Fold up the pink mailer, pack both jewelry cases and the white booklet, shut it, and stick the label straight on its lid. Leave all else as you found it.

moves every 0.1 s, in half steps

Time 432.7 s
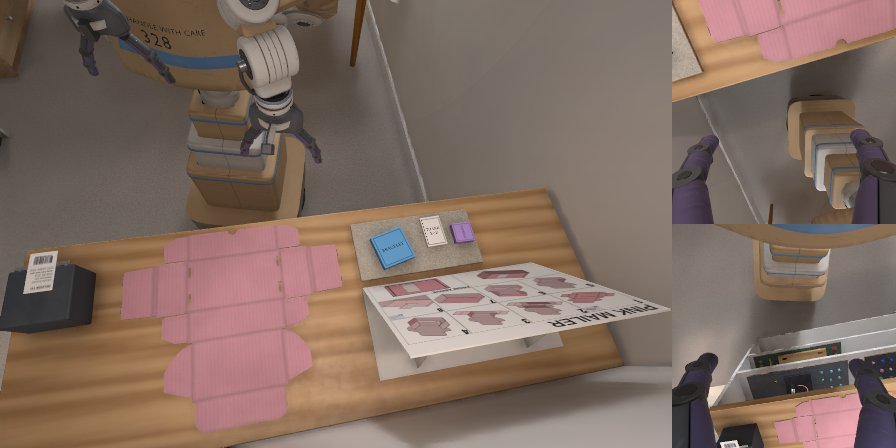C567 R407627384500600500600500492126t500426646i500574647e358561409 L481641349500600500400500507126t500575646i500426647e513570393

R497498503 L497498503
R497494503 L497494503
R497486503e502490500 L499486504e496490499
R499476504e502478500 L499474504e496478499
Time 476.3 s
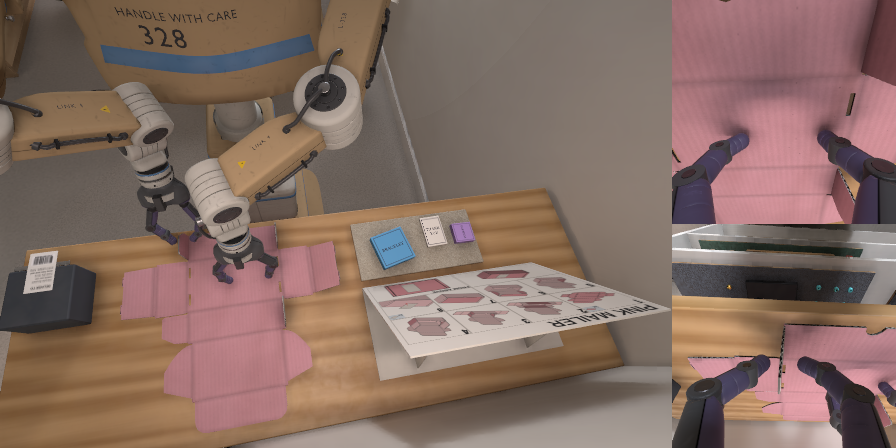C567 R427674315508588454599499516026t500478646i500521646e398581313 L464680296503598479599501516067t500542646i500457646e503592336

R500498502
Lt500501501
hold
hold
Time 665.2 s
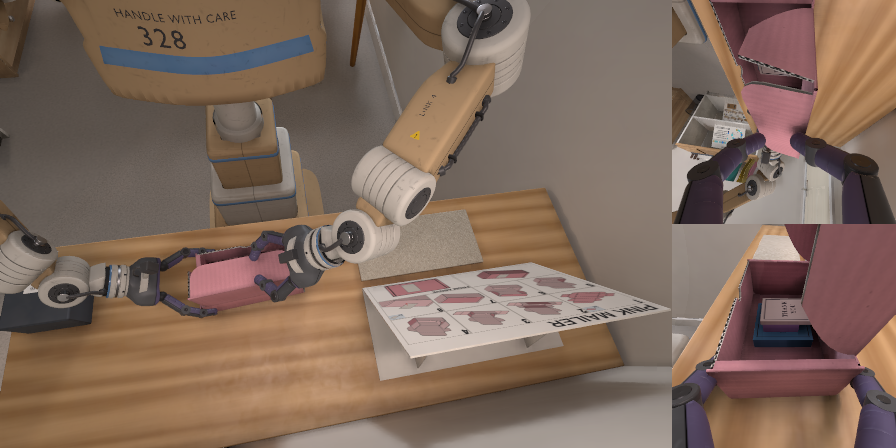C567 R444675292584553514516500401109t500438647i500564648e355607322 L476639289433575497522515404017t500511641i500477646e549566340

L494542550459498488500t500513505i500501501
L488534565436500484500t500517506i500494503e550498528
L485536575422500482500t500519506
L483540570420500484500t500513503
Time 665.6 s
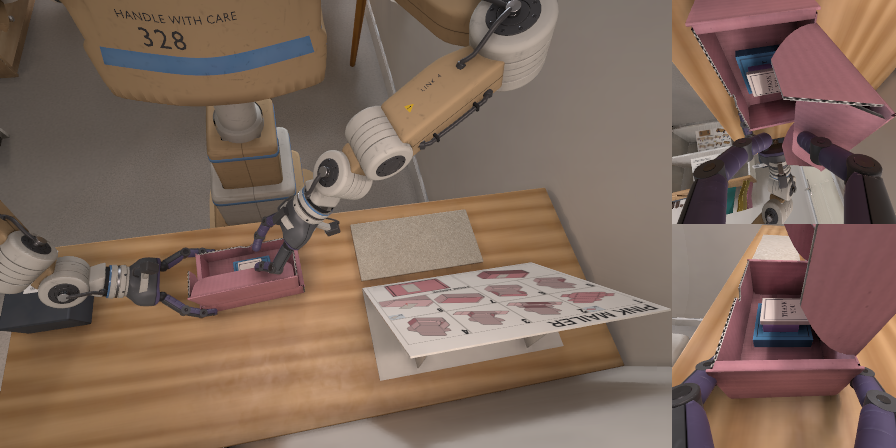C567 R444675292584553513516500401109t500438647i500564648e355607322 L473647299442574466522474406028t500524646i500479646e558567345

L487540557431500485500t500508502
L491538543443500489500t500503501
L493536533451500490500t500500501
L496534526457498491500t500496499
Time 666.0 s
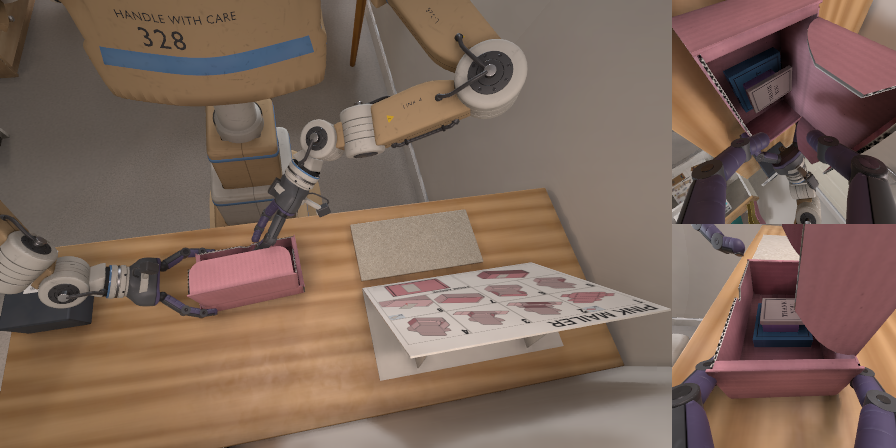C567 R444675292584553514516500401109t500437647i500564648e355607322 L471655307448558438517436425036t500531648i500478647e561588348

L501528520465498493500t500493498
L502522514473498494500e493600543
L500516510478498497500t500496499e494580542
L503512507484498498500e493556531
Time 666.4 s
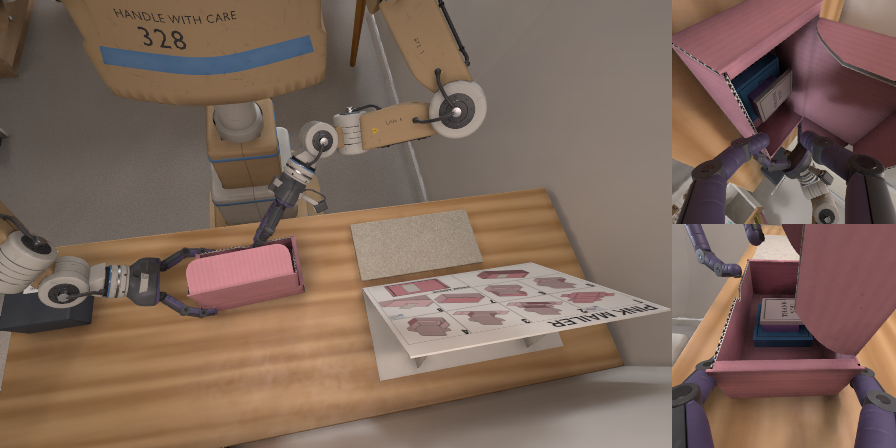C567 R444675292583553513516500401109t500438647i500564648e355607322 L471660310451548427513421440029t500524646i500478647e560609356

hold
hold
hold
hold
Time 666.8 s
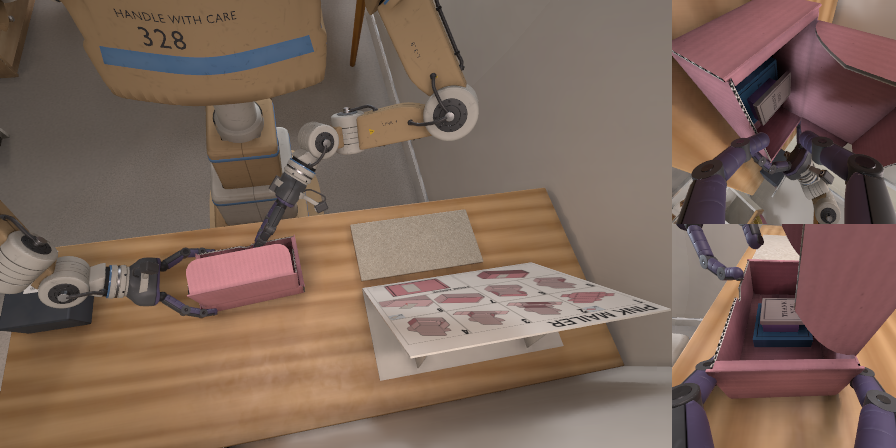C567 R444675292584553514516500401109t500438647i500564648e355607322 L471661310451545425513419442029t500523646i500478647e559612358

L498460512510502503500e524476504
L497422520521504509500e540428488
L500404514525504510500e538370463
L502404502525504508500e514324446
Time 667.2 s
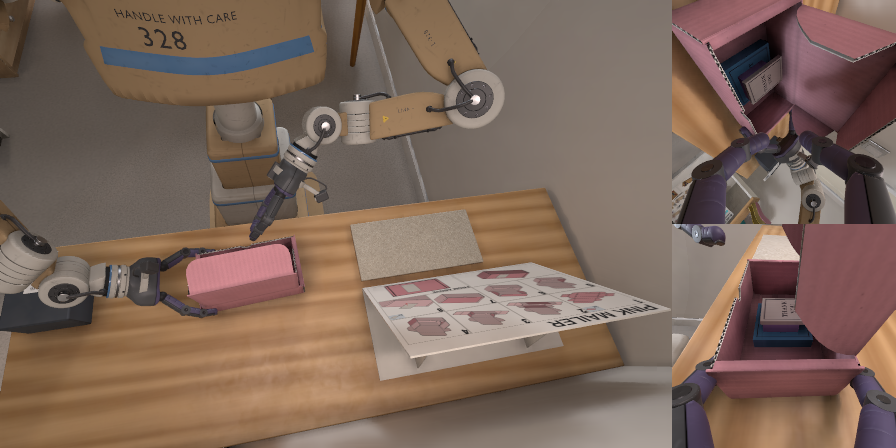C567 R444675292584553513516500401109t500438647i500564648e355607322 L470649312447550432516427434029t500523646i500478647e565599355

L503404490527504506500
L510406475538502506500
L516408460548498505500
L520424446560496503500
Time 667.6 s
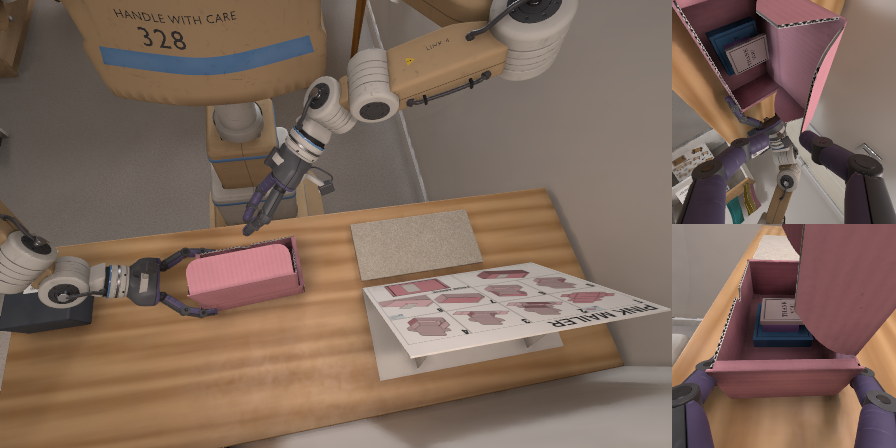C567 R444675292584553514516500401109t500438647i500564648e355607322 L471630308443562446519446418029t500523646i500478647e563562350

L518448438568496504500
L517472426573498509500e460470482
L518496420571500511500
L517522428557500511500
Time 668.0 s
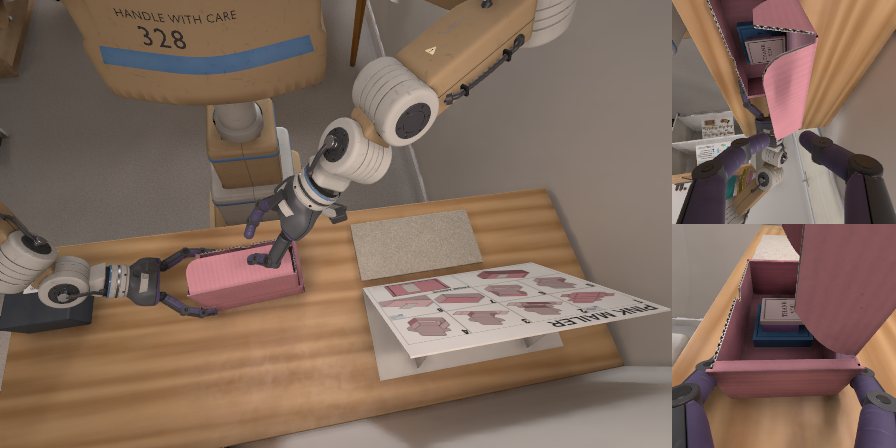C567 R444675292583553513516500401109t500437647i500564648e355607322 L475624293439577481522493403029t500523646i500478647e555553347

L513540443541500508500
L509532467521500505500
L503510490
L502498502500498500500
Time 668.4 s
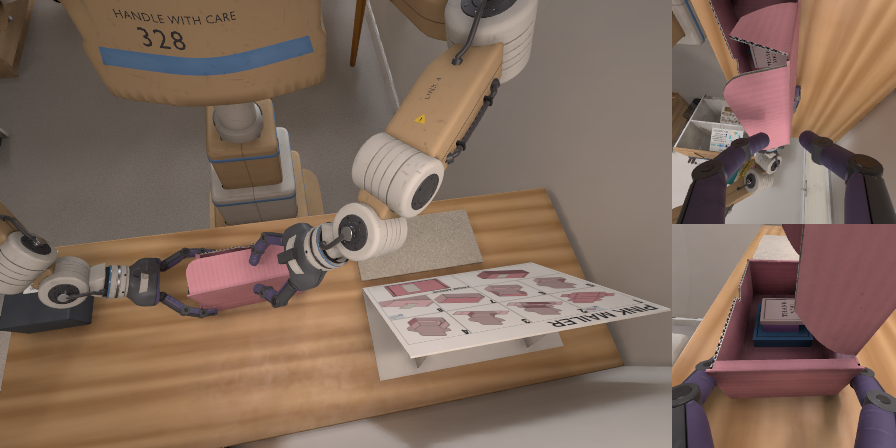C567 R444675292584553514516500401109t500437647i500564648e355607322 L477630285435576496522514403029t500523646i500478647e547560341

hold
L502500502
L501516506502500500500
L500534510504502503500
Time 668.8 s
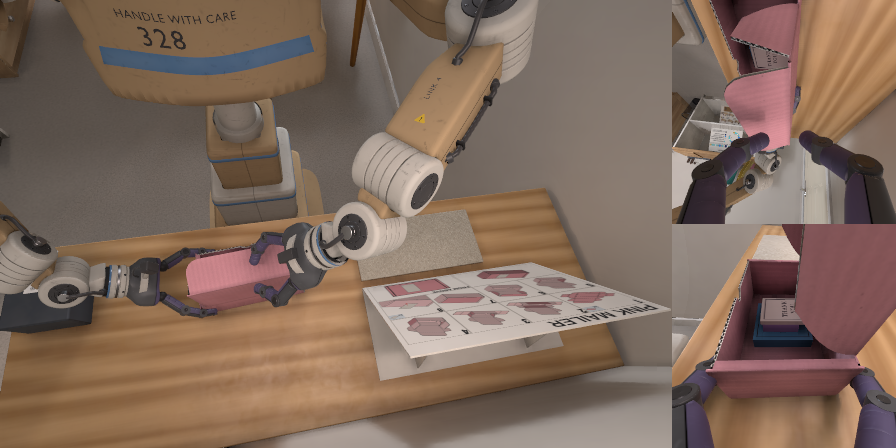C567 R444675292584553514516500401109t500438647i500564648e355607322 L477632286435576496522514404029t500523646i500478647e547561340

L500542510
L501538508
L498532512496498499500
L497530518492498497500
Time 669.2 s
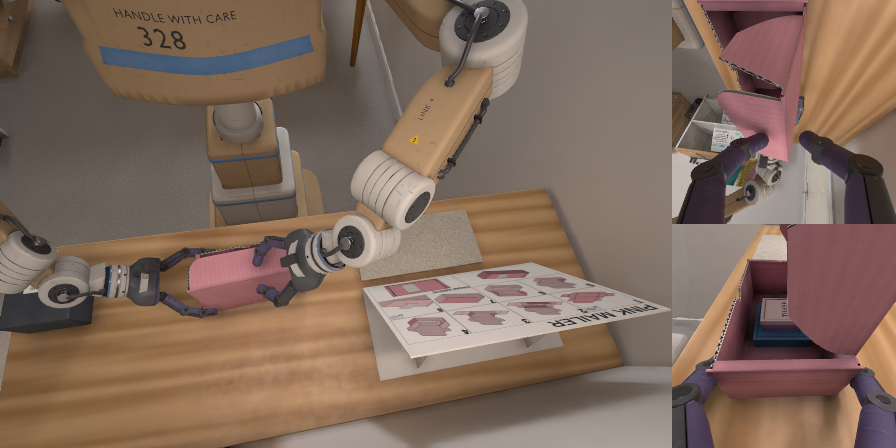C567 R444675292584553513516500401109t500438647i500564648e355607322 L477640287434575497522515404029t500523646i500477647e548566340

L496522526484500496500
L495514532479500495500
L494512540467500493500
L491514543457500491500e533498519
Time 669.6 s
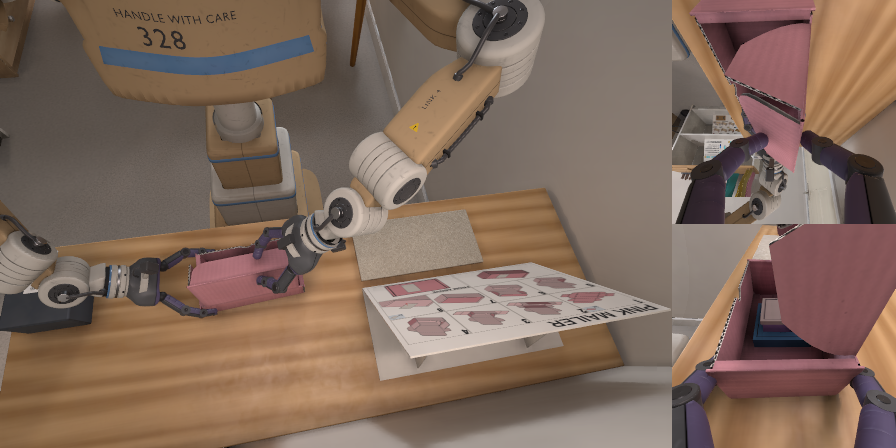C567 R444675292584553514516500401109t500437647i500564648e355607322 L475644293438577485522499402030t500524646i500477647e554566343

L495508534469500493500i500501500
L497502518486500498500
hold
Lt500497499i500502500
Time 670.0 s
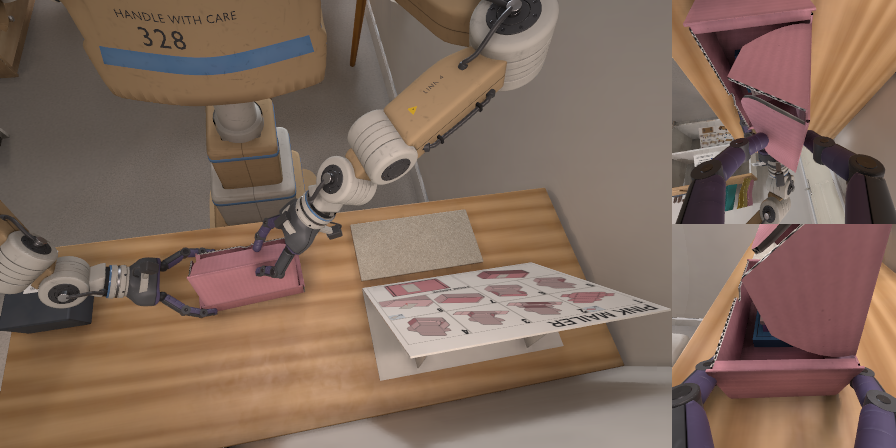C567 R444675292584553514516500401109t500437647i500564648e355607322 L475645296440575474522484404032t500525646i500477647e557566345

L499500504498500500500t500496499
L495510519479500495500
L492524537457500491500t500496499
L490534549445500490500t500496499
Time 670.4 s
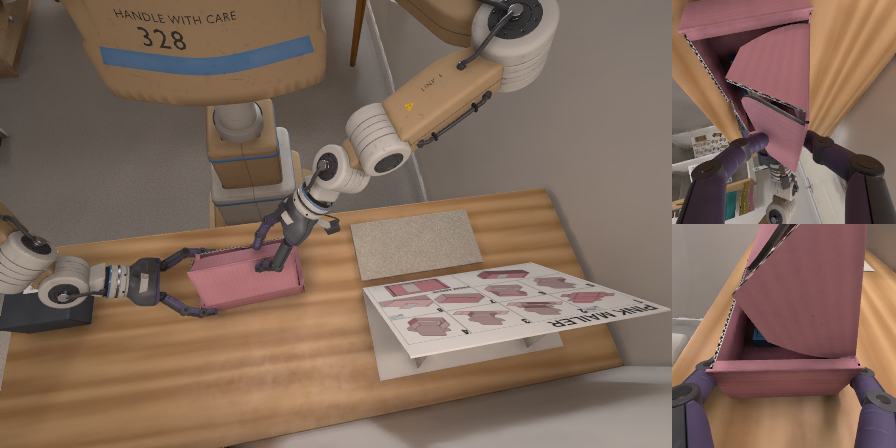C567 R444675292584553514516500401109t500438647i500564648e355607322 L474647299442573463521470407031t500525646i500477647e559568346

L488538549439502489500t500495499
L487538543443500489500
L491538535449500490500e513644534
L496536528457498489500e509646548
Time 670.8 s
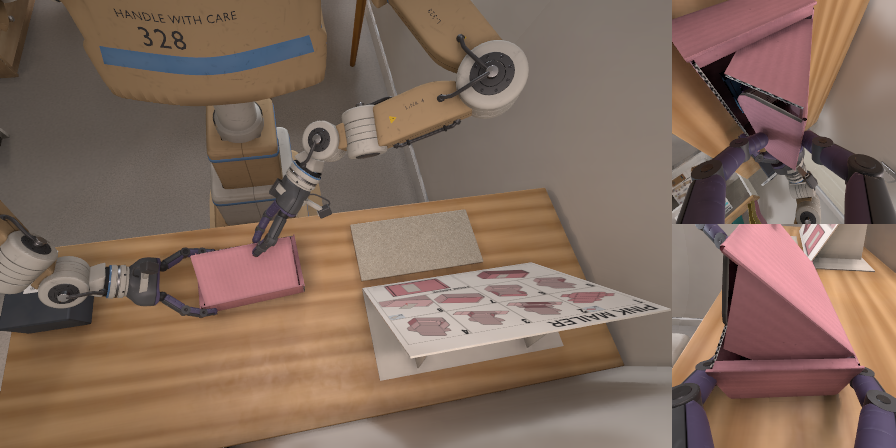C567 R444675292583553514516500401109t500437647i500564648e355607322 L471655307447557437516434426030t500523646i500476647e562590349

L501530518465498493500i500503499e500626553
L502522510474498496500e493590543
L503518507478498497500
L503512505484498498500i500504499
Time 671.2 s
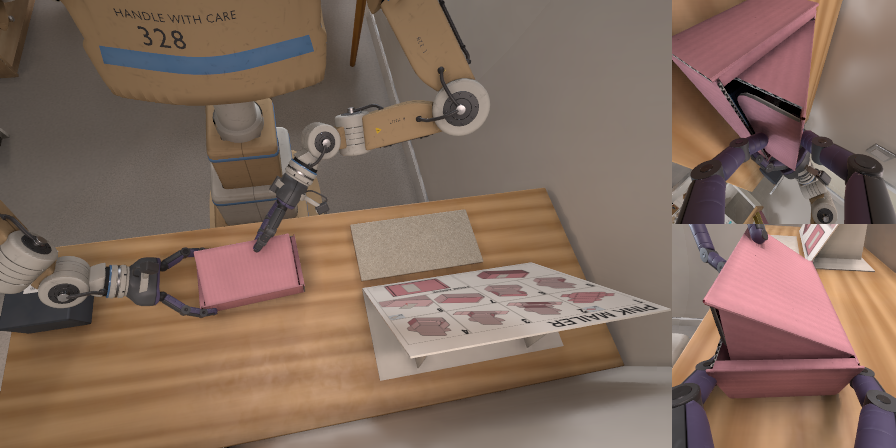C567 R444675292583553514516500401109t500438647i500564648e355607322 L471660309450547427513421440030t500523646i500477647e561609358

Lt500496499
hold
Lt500496499
hold
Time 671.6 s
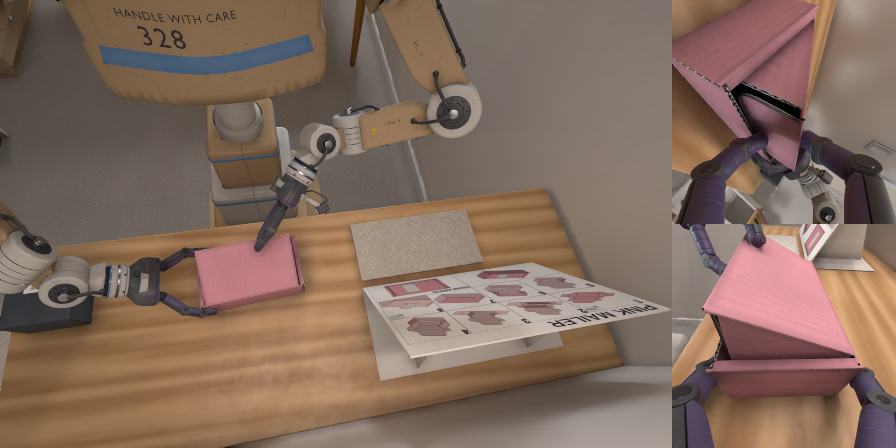C567 R444675292584553514516500401109t500437647i500564648e355607322 L472661310451545426513419443030t500523646i500477647e560612359

L498496502516500504500i500504499
L497492506539502510500
L499488506555502512500i500504499
L501490506567500512500i500502500
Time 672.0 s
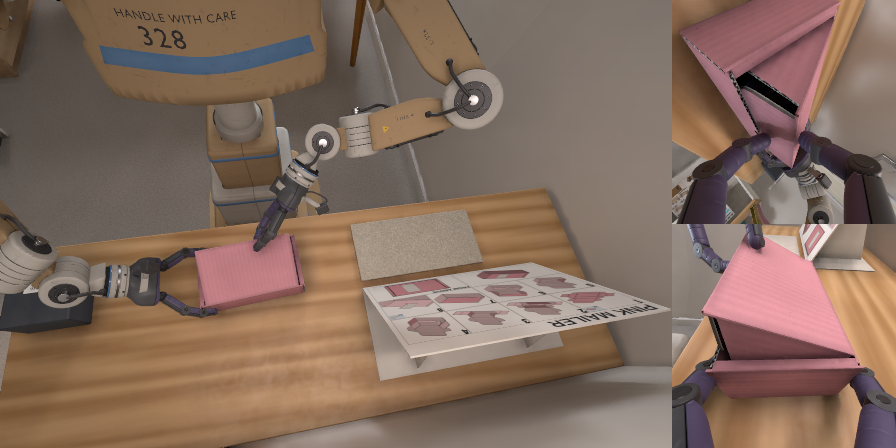C567 R444675292583553514516500401109t500437647i500564648e355607322 L471660310446556437517434427025t500522646i500480646e563599354

L503494507581500512500i500499501e485378451
L507500509579500512500i500497501
L506510511560500507500t500498499
L502518512536500503500t500498500
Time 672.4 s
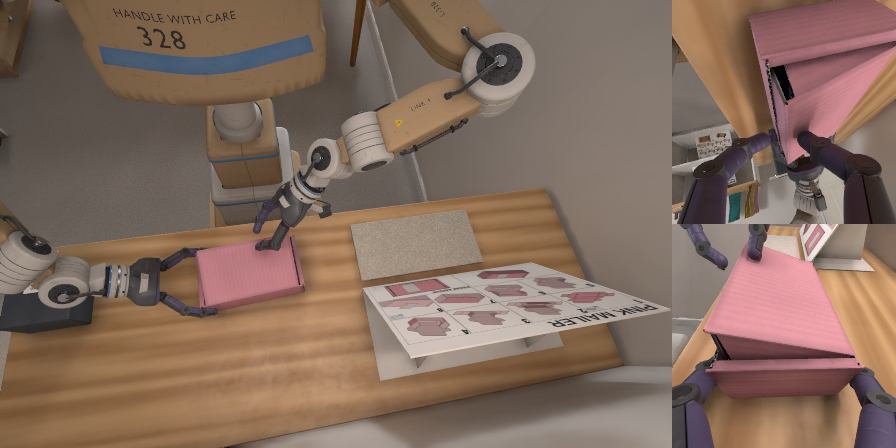C567 R444675292584553514516500401109t500437647i500564648e355607322 L471661312440574470522479405026t500522646i500478647e561583347

L498522510t500499500
L499522508506502501500
L499520506
L499518506
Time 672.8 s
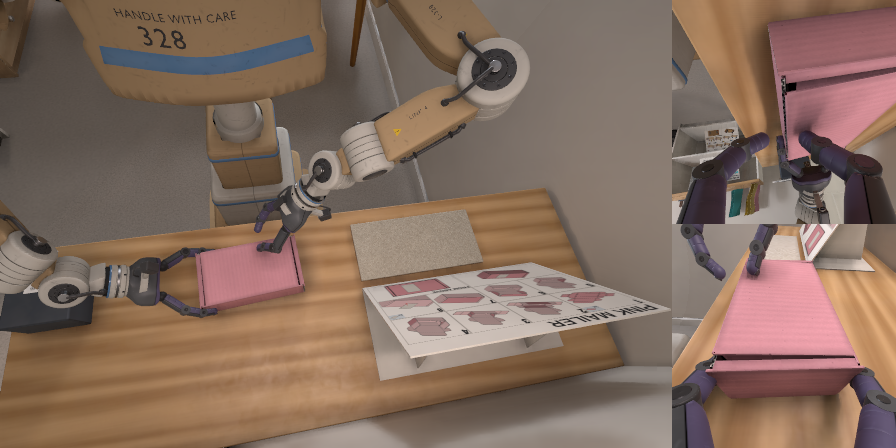C567 R444675292583553514516500401110t500437647i500564648e355607322 L471665313439575475522486403028t500523646i500478647e560585347

hold
L499508504
hold
hold
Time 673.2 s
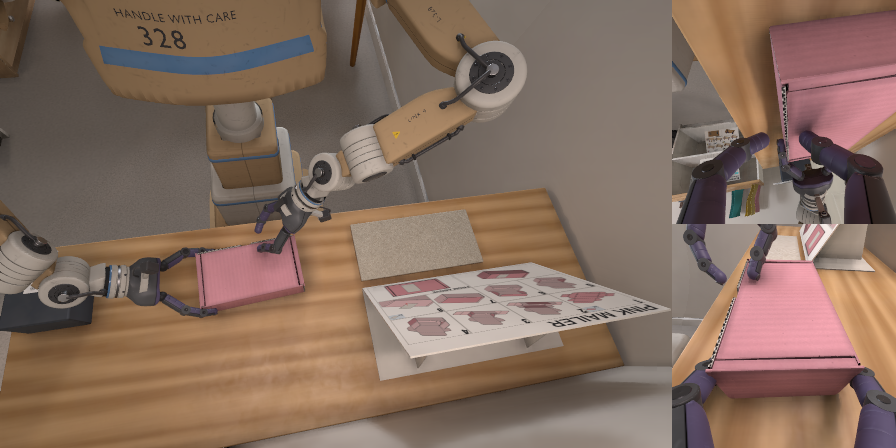C567 R444675292583553514516500401110t500437647i500564648e355607322 L471666314439575475522486403029t500523646i500478647e560586347

hold
hold
hold
R510492502500494500500t500512502i500482503 L499494504t500494500i500505500
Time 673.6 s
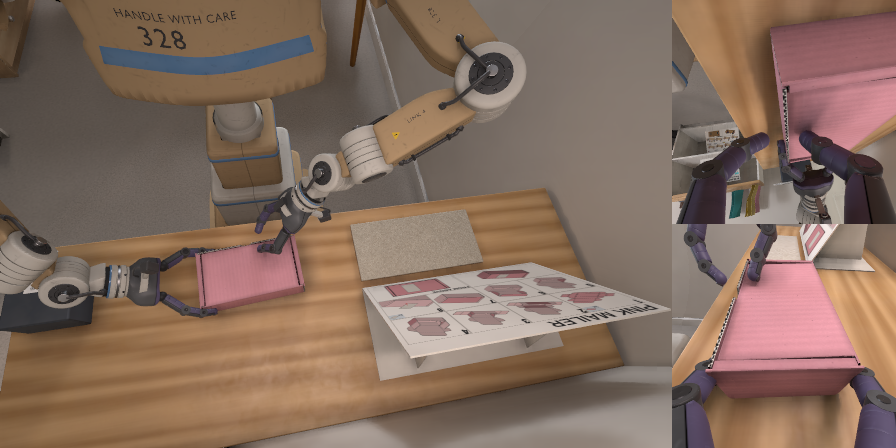C567 R444675292583553514516500401110t500437647i500564648e355607322 L471666314439576475522486403029t500523646i500478647e560586347

R518486501500488500500t500501500i500498500 L500488502
R514482500500490500500t500498500i500502500 L500480498t500495500i500505500
R500482502t500496500i500503501 L503470496t500495500i500506500
R474480498t500490499i500509499 L516454488496500499500t500495500i500505500
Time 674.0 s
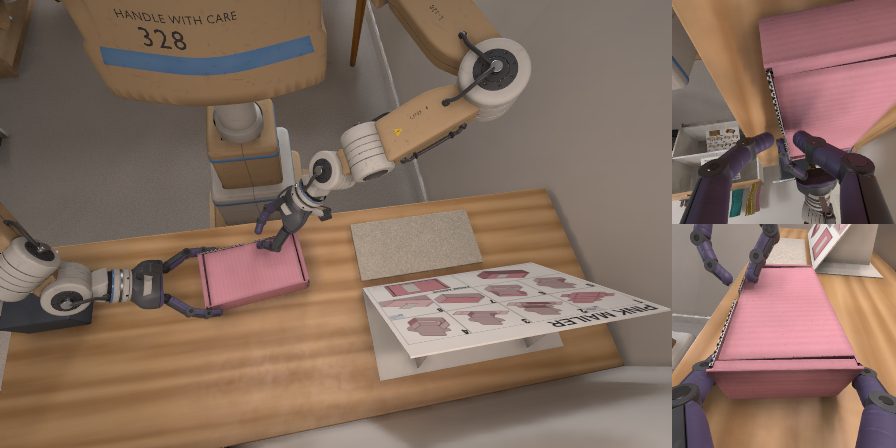C567 R446673292582553519522500402118t500433647i500568647e359605320 L471663313439576476522486403016t500516646i500483647e561584347

R448474494t500489498i500513496 L536440475492500499500t500495500i500506500
R422458494t500490497i500510496 L561438457490500500500t500495500i500506500e540454528
R415446497t500495498i500504498 L573444448489500504500t500495500i500506500e545464537
R443458501t500499499 L550466465t500495500i500506500
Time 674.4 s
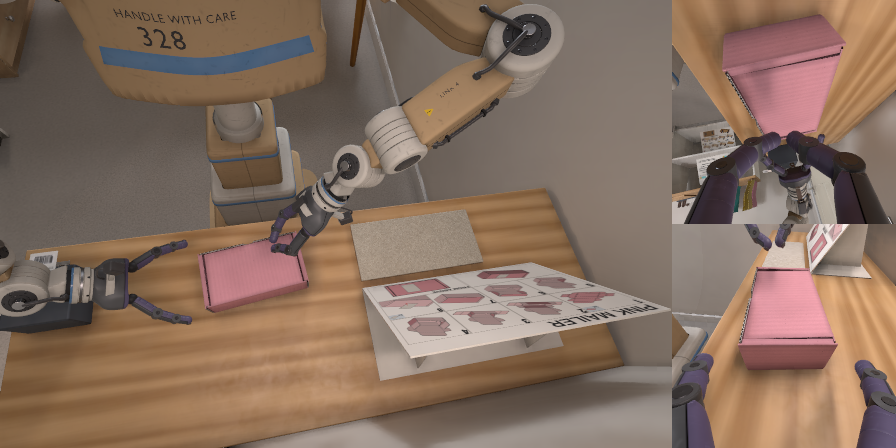C567 R432665290582554518522500402126t500421644i500579644e348599322 L482651305439574471522480404003t500510646i500490647e568575353

L520486487t500495500i500506500
Lt500492496i500512494
L500498502t500481489i500528483
R495496505496500499500t500507502i500494502 Lt500471481i500540469
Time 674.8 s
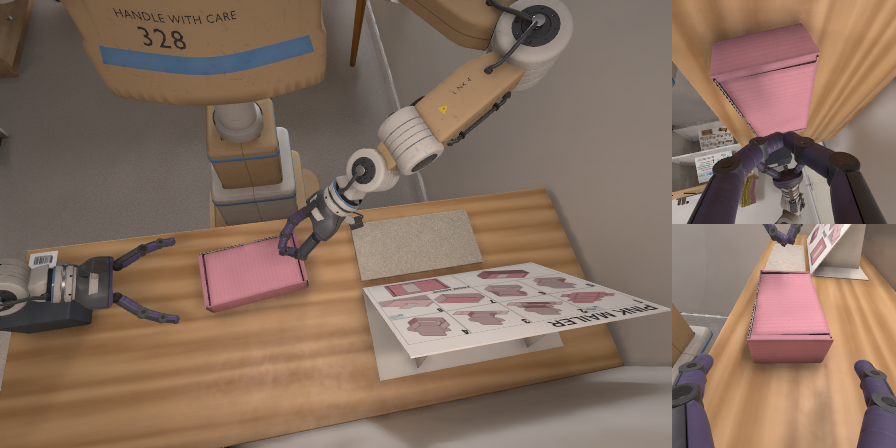C567 R429663290582553519522500402126t500422644i500578644e346597323 L485650303438573470522480405000t500506645i500495646e570575354

R471486520482502499500t500514502i500488502 Lt500470479i500542466
R442474536464506500500i500489502 Lt500470480
R417464552449510500500t500510500i500486501 Lt500471480
R408462561443510499500t500507500i500488500
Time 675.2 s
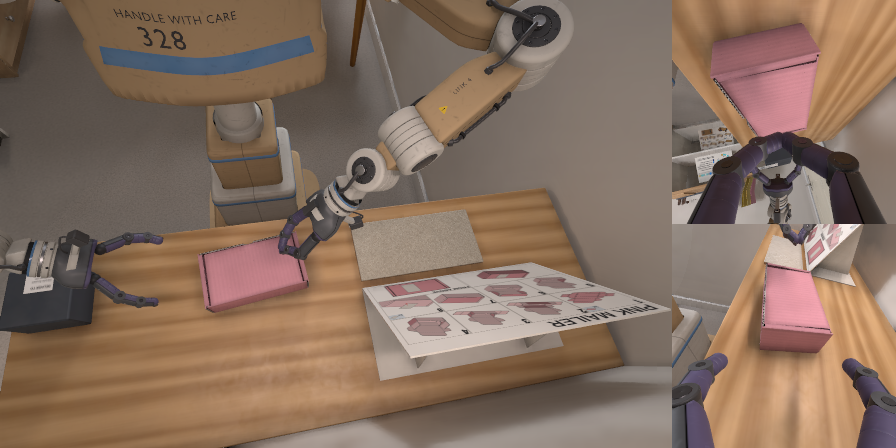C567 R419659296583556503518478404112t500436646i500565647e328594335 L485650303438573470522480405000t500504645i500495646e570575354

R403468566439510499500t500505500i500488500
R405480566439508499500t500504500i500488500
R407490567441508499500t500505500i500488500
R407498567444510497500t500507500i500488500
